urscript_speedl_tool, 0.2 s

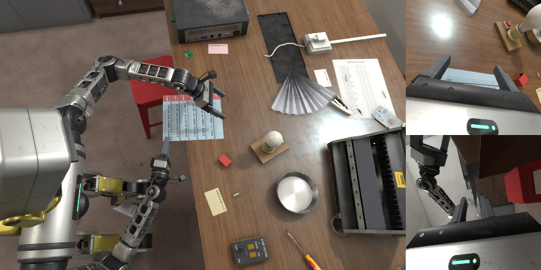R -133 998 358, 16 0 99, 0 100 0, 30. L 83 939 492, 74 66 -15, -3 -19 -98, 100. Camera 1001, 1 93 36, 100 -1 0

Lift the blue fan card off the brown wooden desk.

speedl(in_tool([-0.002, -0.001, 0.014, 0.00, 0.00, 0.00]), a=5) # right
rq_move(185) # right
speedl(in_tool([0.046, -0.008, -0.045, -0.27, -0.14, -0.16]), a=5) # left
rq_move(23) # left
